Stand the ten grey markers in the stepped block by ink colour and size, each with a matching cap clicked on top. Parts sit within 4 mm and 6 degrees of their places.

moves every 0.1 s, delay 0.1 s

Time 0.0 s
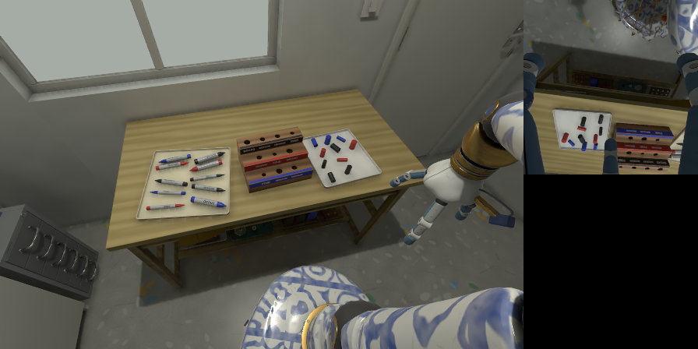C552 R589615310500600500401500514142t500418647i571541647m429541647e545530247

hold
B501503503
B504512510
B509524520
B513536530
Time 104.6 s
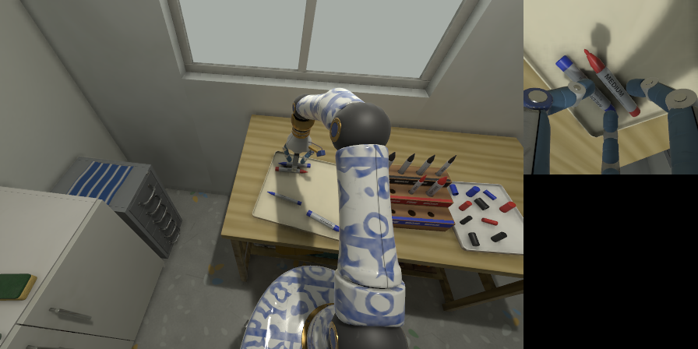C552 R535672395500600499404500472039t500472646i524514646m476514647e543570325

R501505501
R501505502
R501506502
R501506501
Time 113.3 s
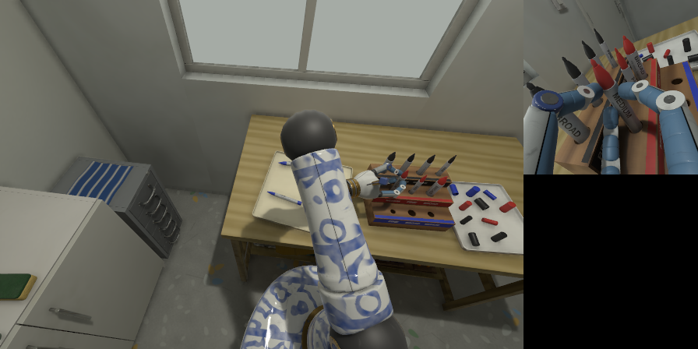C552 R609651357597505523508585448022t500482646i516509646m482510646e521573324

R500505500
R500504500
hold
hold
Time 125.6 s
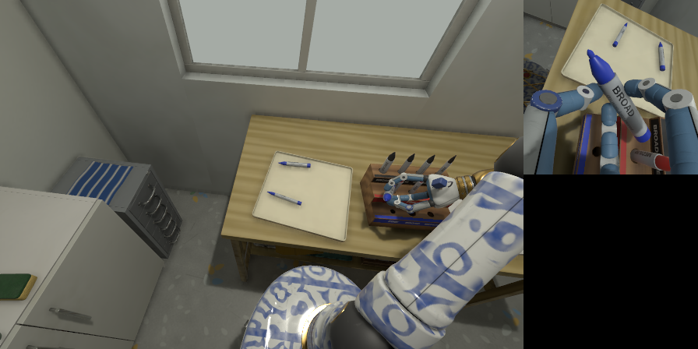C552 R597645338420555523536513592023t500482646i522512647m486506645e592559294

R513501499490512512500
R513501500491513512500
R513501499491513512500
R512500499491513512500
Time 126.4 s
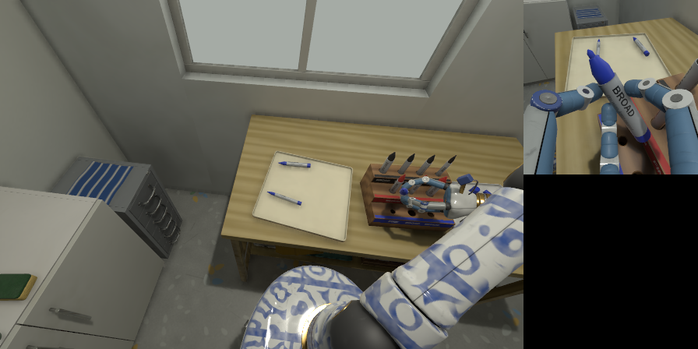C552 R607644338416534542554551567023t500482646i522512647m486506645e602569292

R512501499493514512500
R512500499494515512500
R512500499494515512500e510504486
R512501499495515512500e511503484
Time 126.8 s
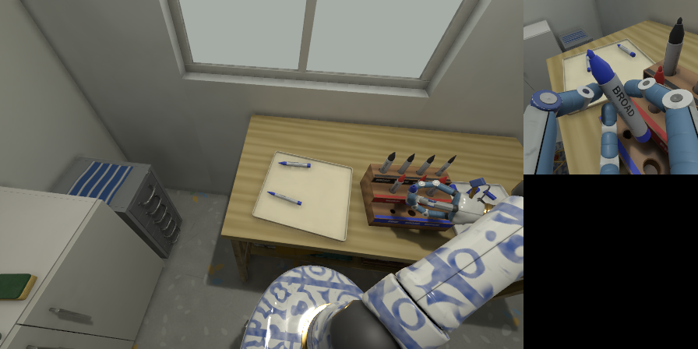C552 R613644339422523558556568547023t500482646i522512647m486506645e606571289

R512500498496515512500
R512500499497516512500
R511501499498516511500
R511501499499516511500
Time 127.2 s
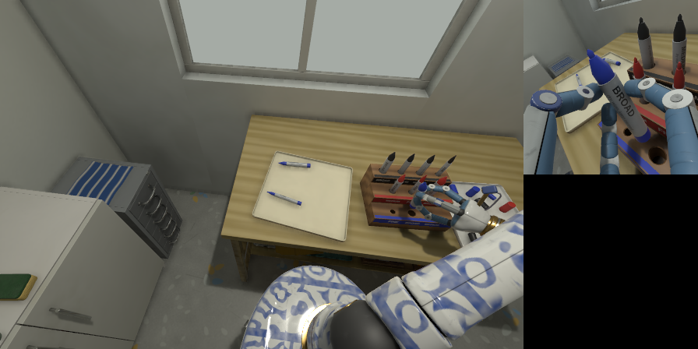C552 R617645339432515572553578534023t500482646i522512647m486506645e610573284

R512503499501516511500m505500498
R511506499502516510500
R510513499503516509500
R508517499503516509500
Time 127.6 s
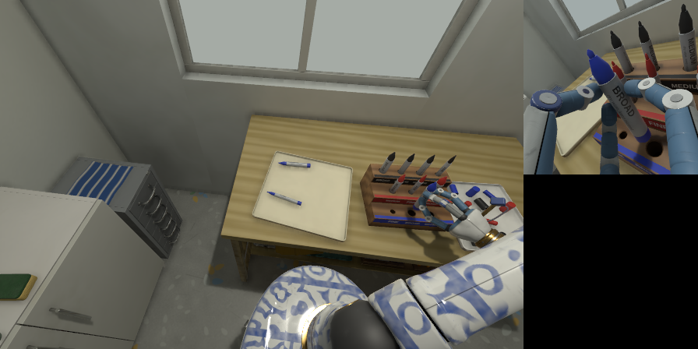C552 R623647339449504586548584524022t500482646i522512647m486506645e613575280

R505516499502512506500
R502511499501507503500
R501506500i493495497
hold
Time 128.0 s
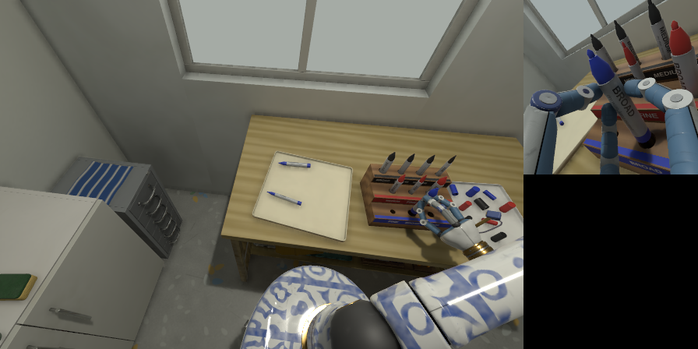C552 R624652338460499592545587521022t500482646i522512647m486506645e615579278

R500500500500500500500
Ri492496497
hold
R500501500501500501500
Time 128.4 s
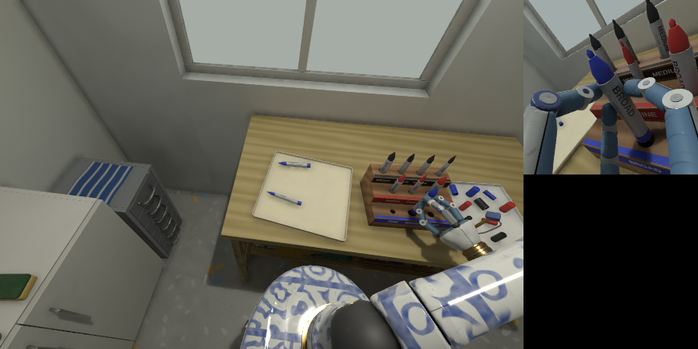C552 R624652338460499592545587521022t500482646i522512647m486506645e615579278

R500502500
R500504500501500501500
R499505500
R499506500
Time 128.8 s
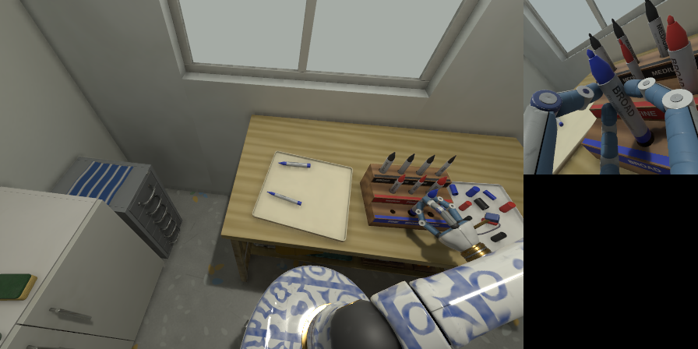C552 R624654338460497592544587522022t500482646i522512647m486506645e616581278

R500506500
R500506500
R500506500
R500505500
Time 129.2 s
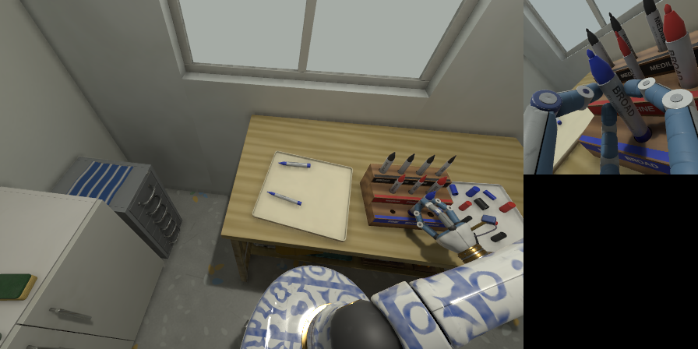C552 R624656338460497591544587522022t500482646i522512647m486506645e617584278

R500505500
R500506499
R500506499
R500506500
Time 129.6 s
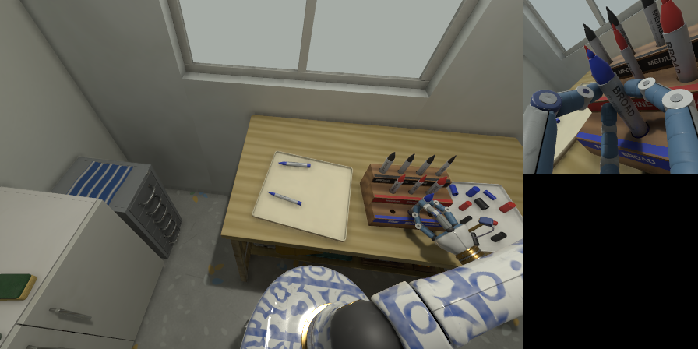C552 R624659338460497591544587522022t500482646i522512647m486506645e618586278

R500506500
R500506500
R500506500
R500506500
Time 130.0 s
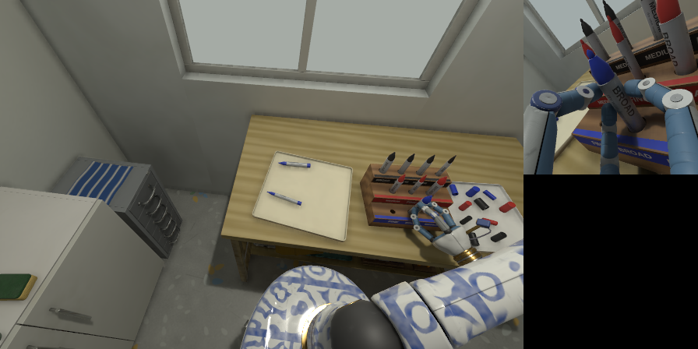C552 R624661338460497591544587522022t500482646i522512647m486506645e619588278

R500506500
R500505500
R500504500
hold
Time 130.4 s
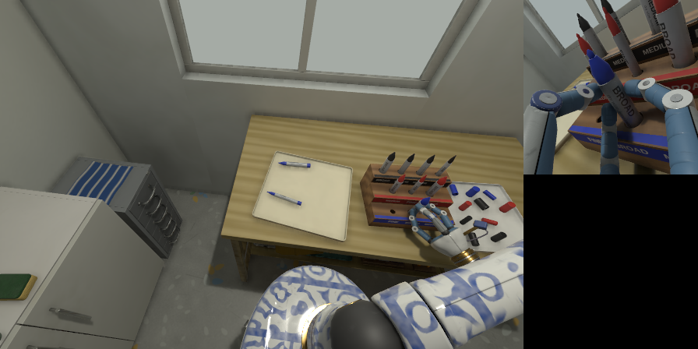C552 R624663338460497591544587522022t500482646i522512647m486506645e619590278

R500501499
hold
hold
R500499500t500501499i496498498m503500499
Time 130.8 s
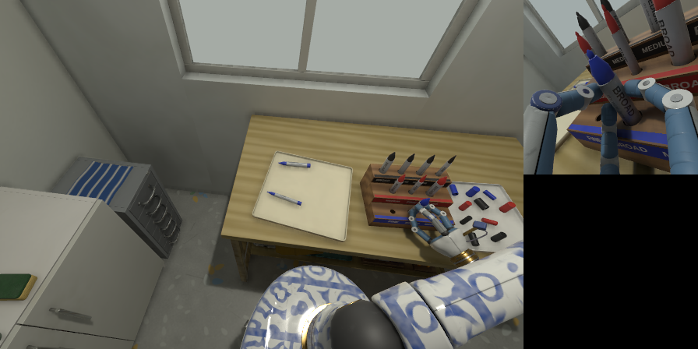C552 R624664338460497591544587522022t500482646i522512647m486506645e620590278

R500498500t500501500i499500500m501500500
R500497500t500499500i501500500m499500500
R500497500t500498500i501500500m498501500
R500496500t500497500i502501500m498502500
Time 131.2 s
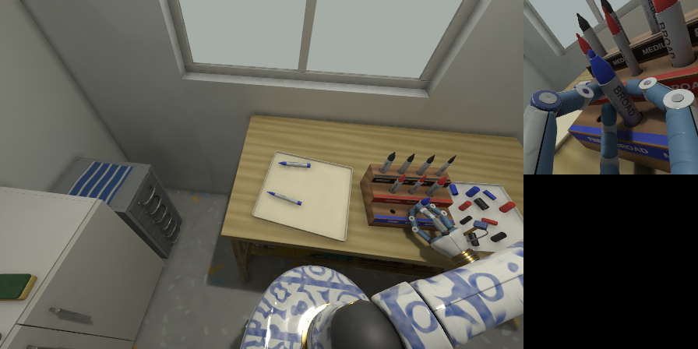C552 R624663338460497591544587522025t500481646i523513647m485506645e619589278

R499495500t500497500i502501500m497502500
R499495500t500492501i505503500m491506501
R500495500i503502500m491507501
Rt500494501i501501500
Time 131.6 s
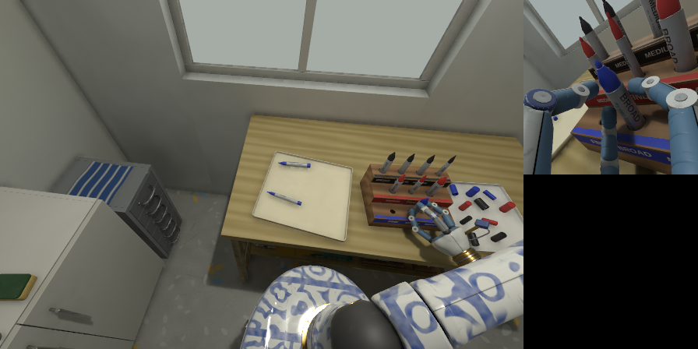C552 R624661338460498592544587522038t500474646i527516647m478511646e619588278

Ri499499499
Rm498502500
Ri499499500
hold
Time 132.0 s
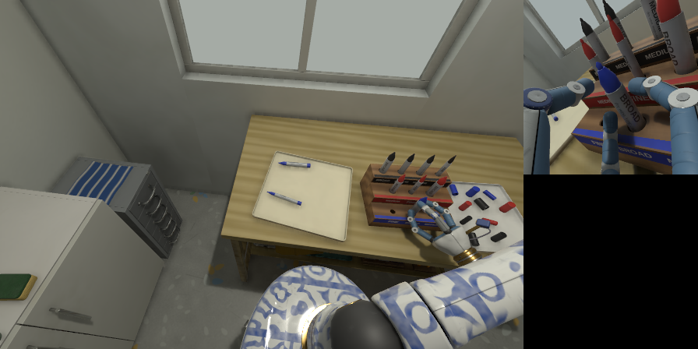C552 R624661338460497591544587522042t500471647i526515646m475514646e619587278

hold
hold
hold
hold
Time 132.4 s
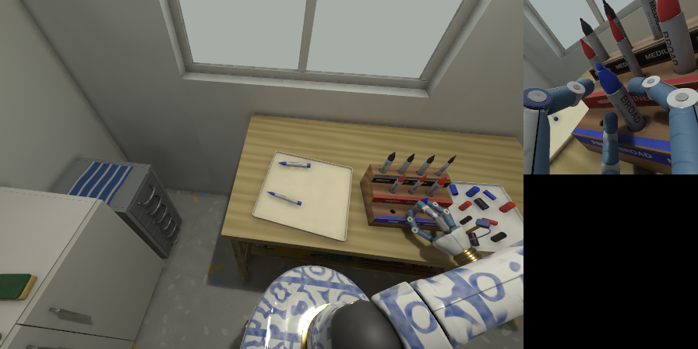C552 R624661338460497591544587522043t500471647i526515647m474515646e619587278

hold
hold
hold
hold
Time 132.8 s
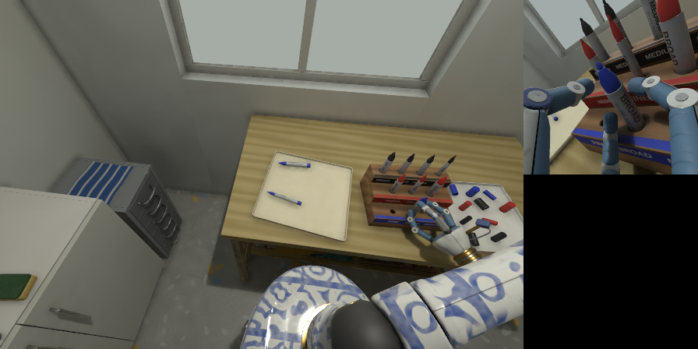C552 R624661338460497591544587522043t500471647i526515647m474515646e619587278

hold
R502499496
R504497491
R506494486
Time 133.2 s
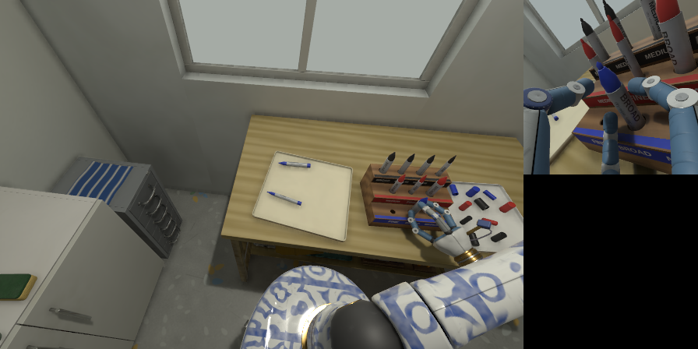C552 R625660336460498592544587522043t500471647i526515647m474515646e619587277

R507491483
R505483488e499486484
R500475496498498500500e493476488
R491464505495494500500
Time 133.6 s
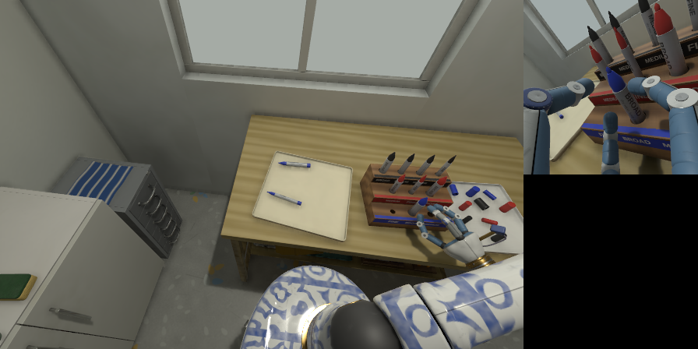C552 R626652332458499591543588521043t500471647i526515647m474515646e618581272

R484457512491490499500
R477455518489488499500
R473457522488487499500
R469462525487487498500
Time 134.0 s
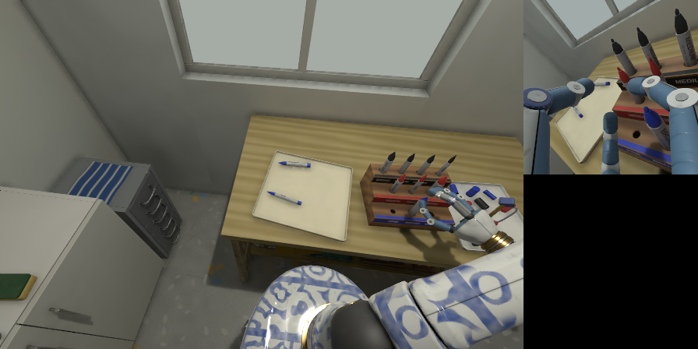C552 R618636338446512583542590514043t500471647i526515647m474515646e606563277

R468469525486487497500
R468481525486487496500
R468490525486487495500
R467496526487488494500
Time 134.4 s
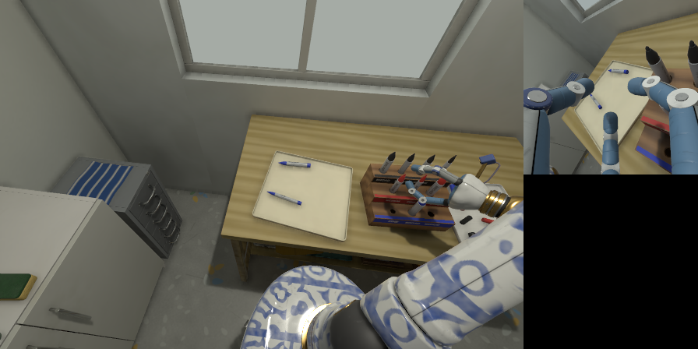C552 R604628348433531568545589504043t500471647i526515647m474515646e593553283

R467497526487488492500
R467498525487488491500
R467498525487489490500
R466498526488489490500
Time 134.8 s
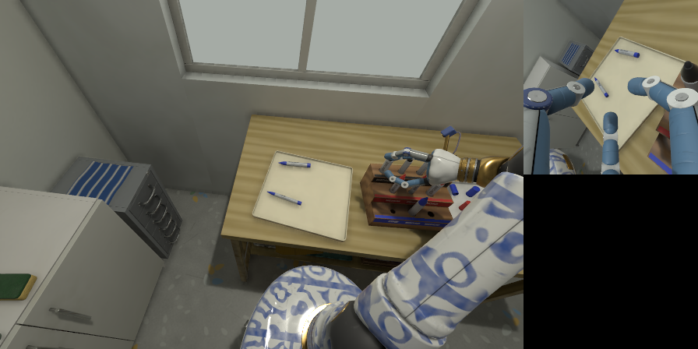C552 R590628358428550548555583496043t500471647i526515647m474515646e583549290

R466498525489490489500
R467499525489490488500
R466499525490490487500
R465499525491489486500
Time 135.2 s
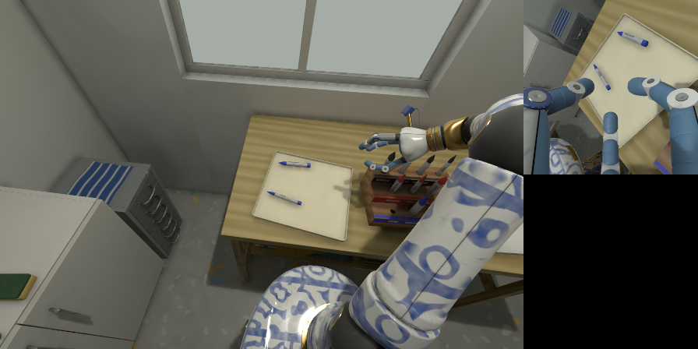C552 R577628369432568528569572493043t500471647i526515647m474515646e573548296

R466499525492489485500
R466502525493489485500
R466508525495490485500
R465517525496490485500
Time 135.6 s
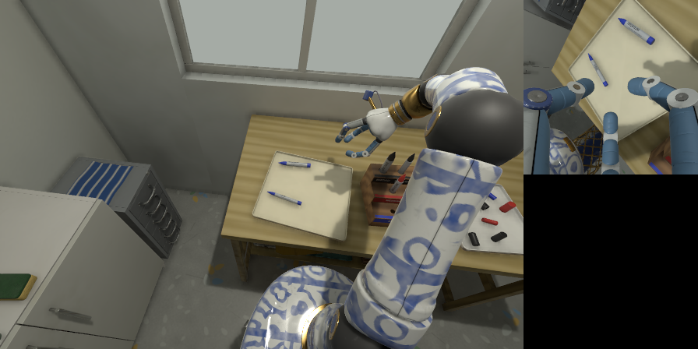C552 R563630379445583510583555498043t500471647i526515647m474515646e563550304

R465525524497489484500
R466533524498489484500
R466538523499490485500
R467540522499490485500
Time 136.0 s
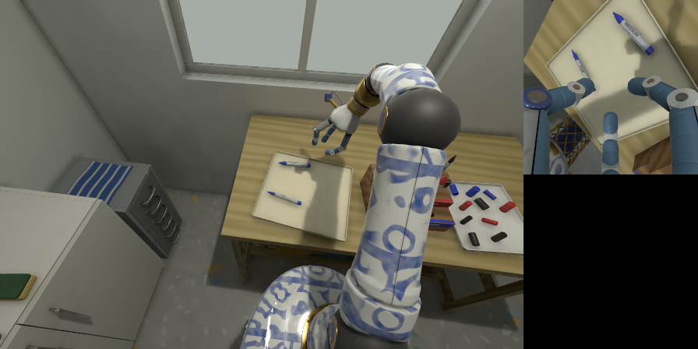C552 R548645390467594498594533512043t500471647i526515647m474515646e553557315

R468540522500490485500
R468541522502491484500
R470541520503491484500
R475537516504492485500
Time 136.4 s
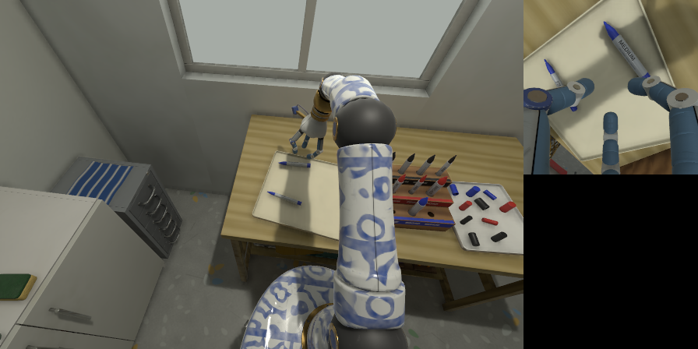C552 R538660398486599496596514524043t500471647i526515647m474515646e540569325

R482532512505493488500
R490523506504496492500
R496514502502498496500
R500506500
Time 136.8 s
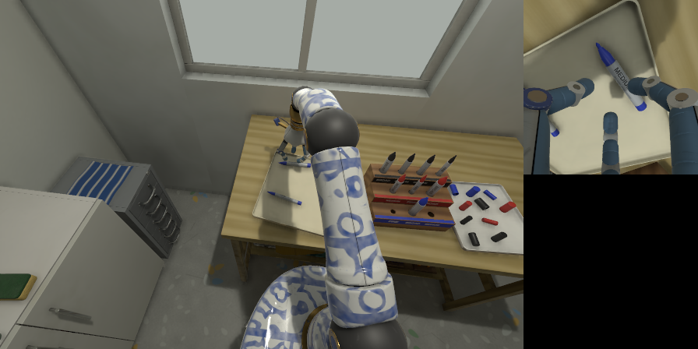C552 R533670401499600500595501531043t500471647i526515647m474515646e532574327

hold
hold
hold
R501508501500501500500
R501516501500502500500
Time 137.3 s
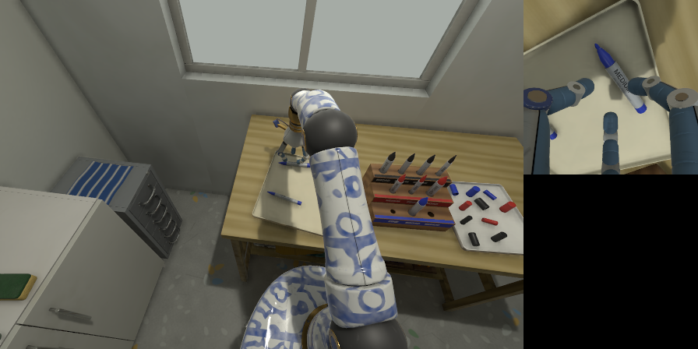C552 R533671402499600500595501531043t500471647i526515647m474515646e532575328

R501520501500502500500
R501519500
R501517500
R501515500
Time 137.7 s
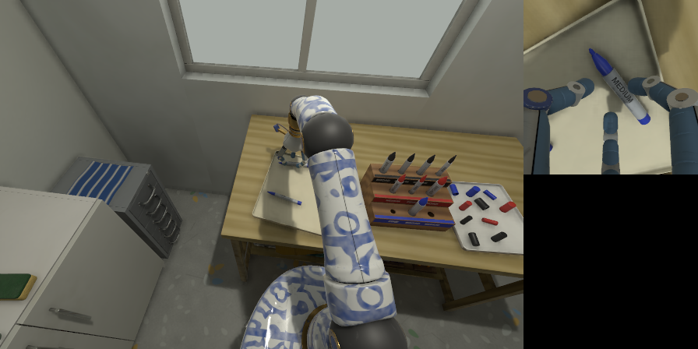C552 R533679402499600500596501529043t500471647i526515647m474515646e532579330

R500508500
R500503500
hold
Rt500503500i497498500m502499501
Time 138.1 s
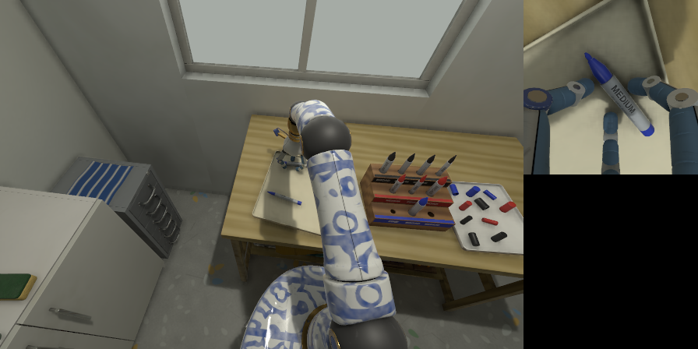C552 R533682402499600500596501529043t500471647i526515647m474515646e532581330

Rt500505500i495497500m504498501
Rt500506500m504498500
Rt500506500i495497500m505497500
Rt500505500i495497500m505497500
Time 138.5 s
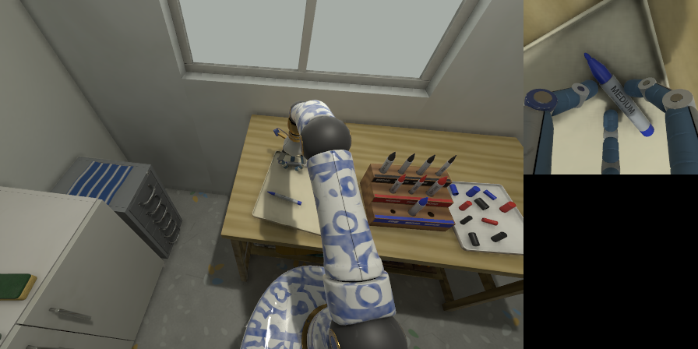C552 R533682402499600500596501529032t500477647i521512647m478513647e532581330

Rt500505500i495497500m505497500
Rt500506500i495497500m505497500
Rt500506500i499500500m505497500
Rt500506499m506497499
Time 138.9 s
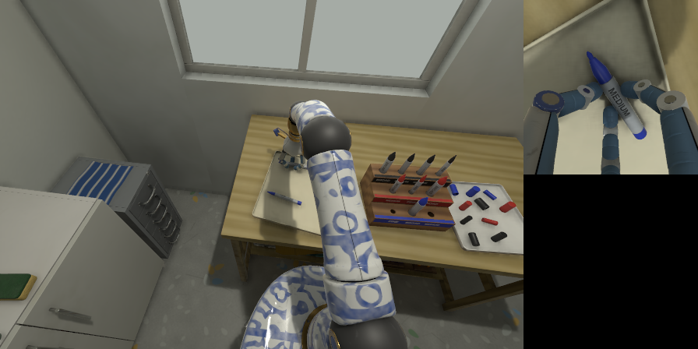C552 R533682402499600500596501529022t500482648i518511648m483509647e532581330

Ri499499499m506497499
Rt500501499m506497499
Rm505497500
Rm506497500
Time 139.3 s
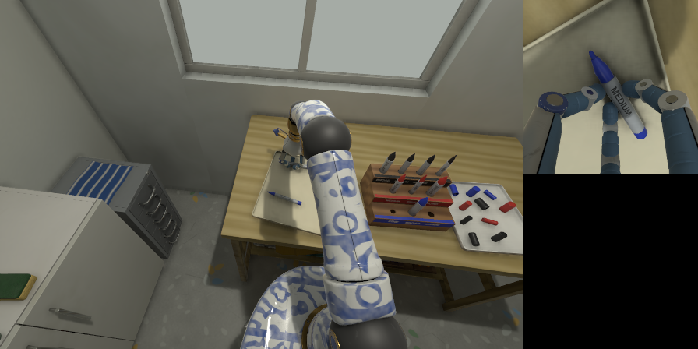C552 R533682402499600500596501529019t500484647i520511648m487506648e532581330

Rm507497499
Rm508497499
Rt500501499i496498498m505499497
Rt500505498i491495496m509497495
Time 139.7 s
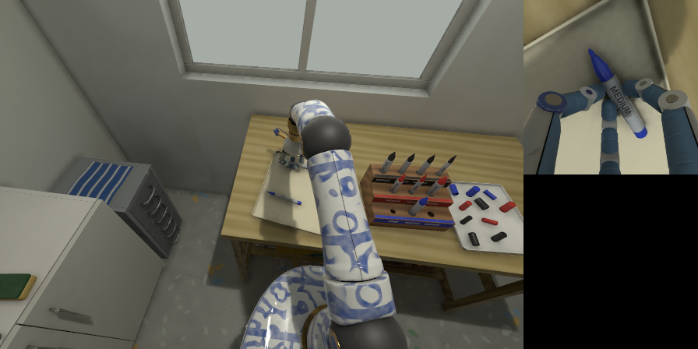C552 R533682402499600500596501529017t500485646i520511648m489504648e532581330

hold
Rt500503499i492496497m507498497
Ri492497497
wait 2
R500495500
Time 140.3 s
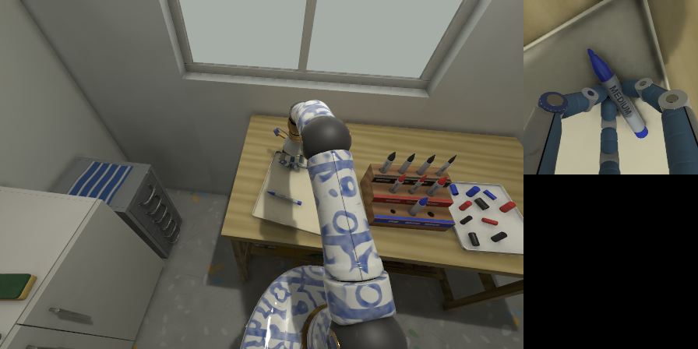C552 R533682402499600500596501529014t500487646i520510647m491502647e532581330

R500488500
R500477500
R500467500
R502459499500501500500
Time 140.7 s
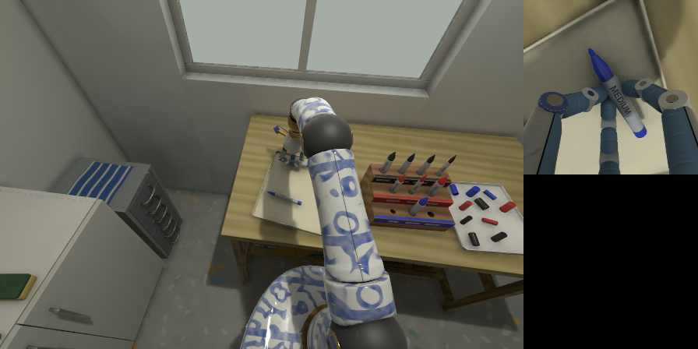C552 R533675402499600500596501529014t500487646i520511647m491502647e532576328

R504455497500502502500
R512454493500504506500
R521454489499507510500
R529456484499509512500i492496497
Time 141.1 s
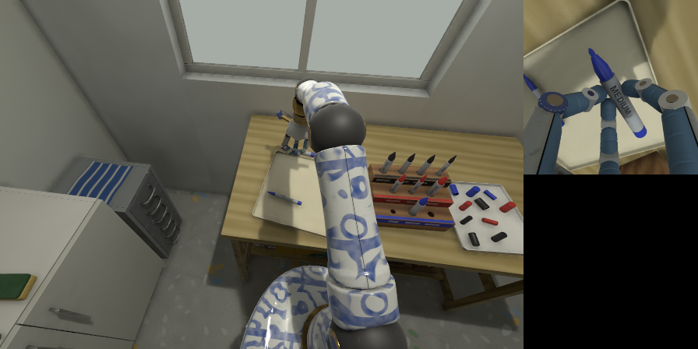C552 R537657400494600501597506525014t500487646i520511647m491502647e537565322

R533459480500511512500m507500497
R535461479501511512500t500502499i491496497
R536461479501511512500
R536462479502511512500
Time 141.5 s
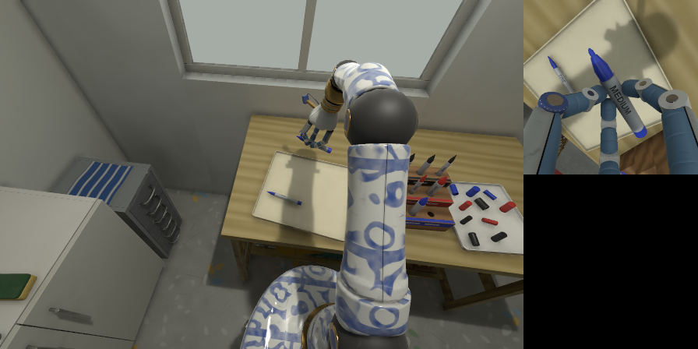C552 R549640392477597505597522510014t500487646i520510648m491502647e548553312

R537462478502511512500
R538466477503511513500
R540471477504511513500
R541480475504511514500
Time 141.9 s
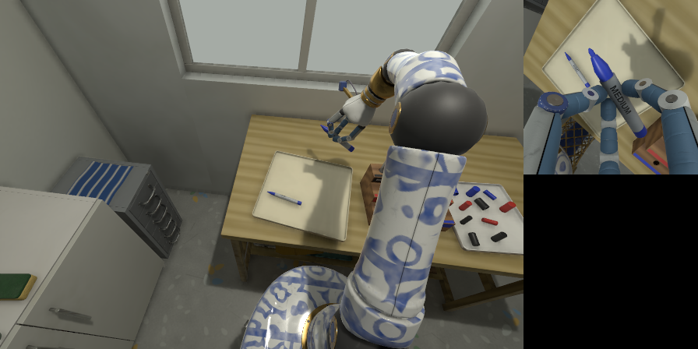C552 R564625382462591514592539496014t500487645i520510648m491502647e558546301

R542489474505511515500
R543496474507511515500
R543499474508511514500i491495496
R543501473509510514500t500501500i492496497m506500498
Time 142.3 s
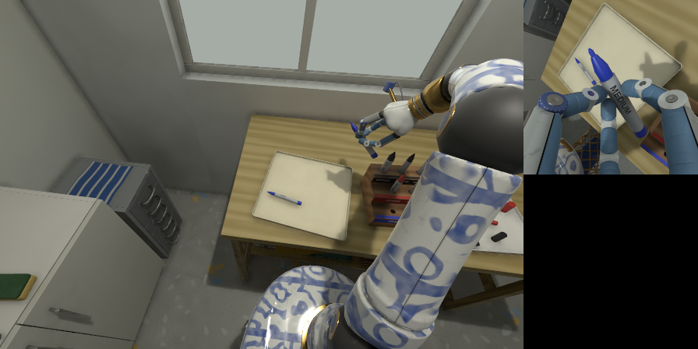C552 R581620372447580530580558487014t500487645i520510648m491502647e568544293

R542502474510509513500
R543502474511509513500i492497497
R542501474512509512500
R541501474513509511500
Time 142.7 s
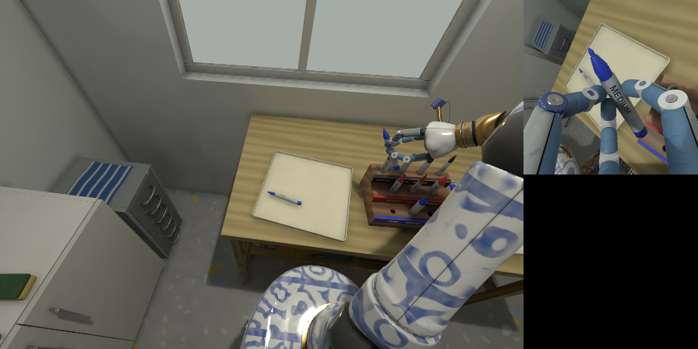C552 R598620361439563548566574487014t500487646i520510648m491502647e579546288

R542502473513509510500
R541502473514509509500m506500497
R542502473515509509500
R540503474516509508500
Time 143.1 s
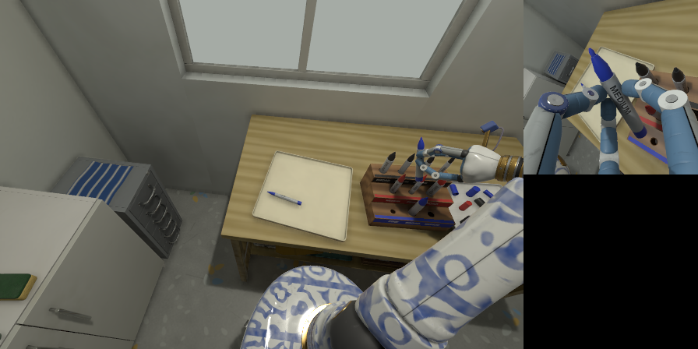C552 R615620351440543567554584495014t500487646i520511648m491502647e591551282

R540505474516509506500
R539512475516509505500e532526488
R536520477516509505500e533531489
R528531482516510504500i492496497
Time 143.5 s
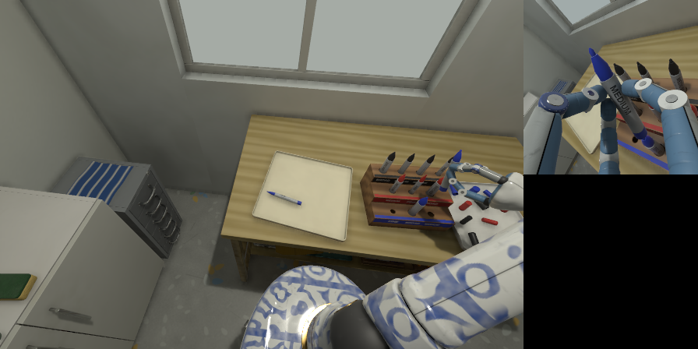C552 R632623341446521582547588508014t500487646i520511648m491502646e605562277

R519538487516511503500t500502499
R510543493513509502500
R504543497510507501500t500501499i493496497
R500539499
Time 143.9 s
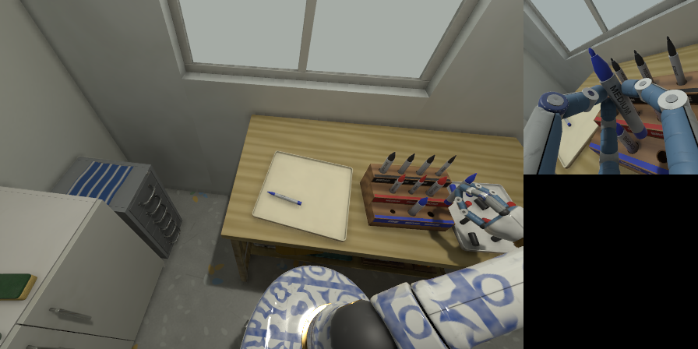C552 R639639336457501590545587520014t500487646i520510648m491502646e616577273

R499533500
R499523501500500500500
R500515501
R500506500
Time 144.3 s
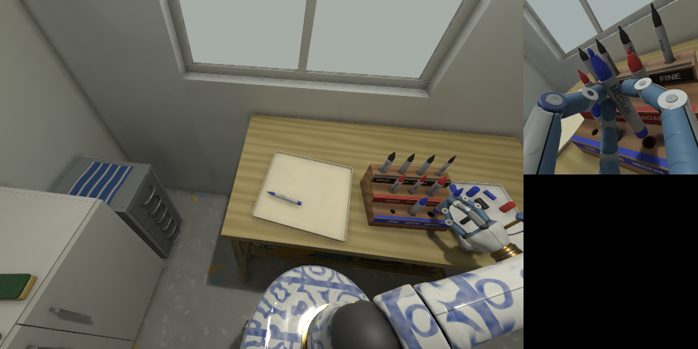C552 R639651336459498591545586522014t500487646i520510648m491502646e619586273

hold
hold
R500500500
R500502500
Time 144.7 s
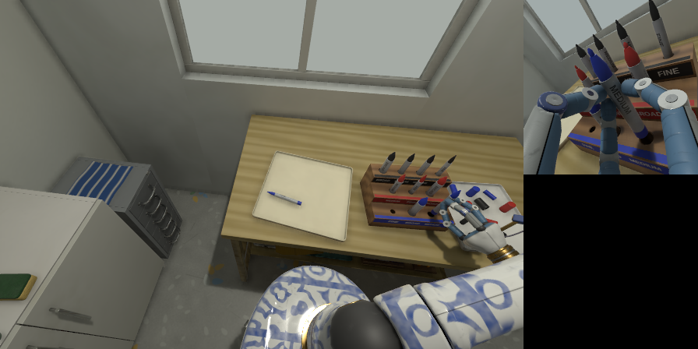C552 R639652336459498591546586522014t500487646i520510648m491502646e620586274

R500504501501500500500
R500506501
R500506500
R500506500
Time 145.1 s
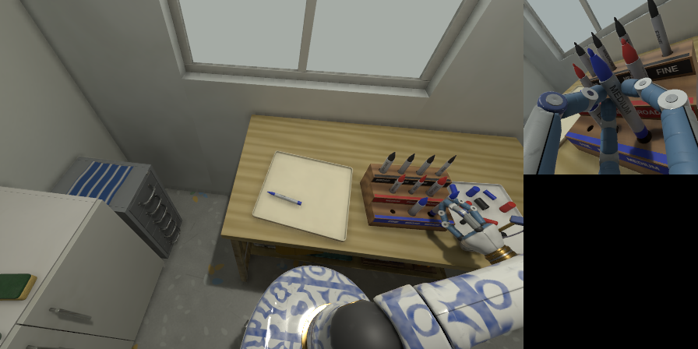C552 R639654336459497591546586523014t500487646i520510648m491502646e620588274

R500506500
R500506500
R500505500
R500505500
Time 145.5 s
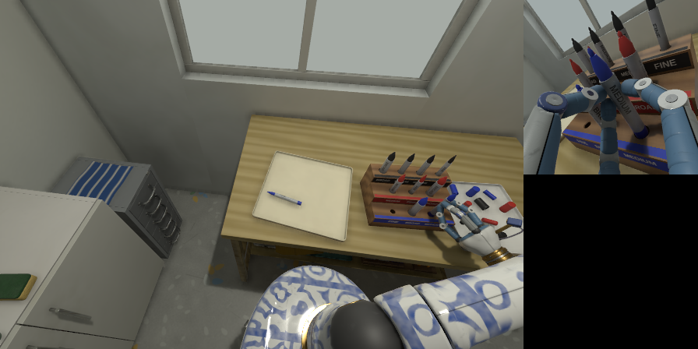C552 R639656336459497591545586523014t500487646i520510648m491502646e621590274

R500506500
R500506500
R500506500
R500506500
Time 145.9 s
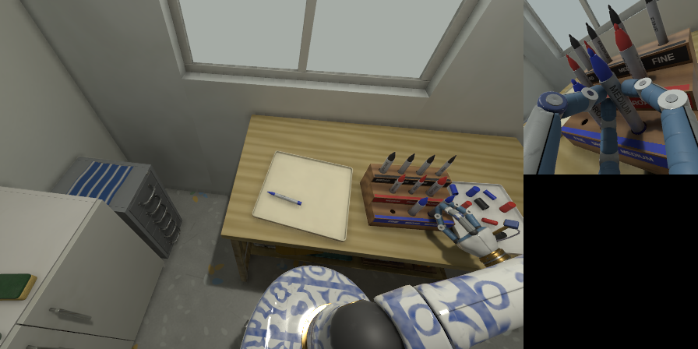C552 R639659336459497591545586523014t500487646i520510648m491502646e622593274

R500506500
R500506500
R500506500
R500505500
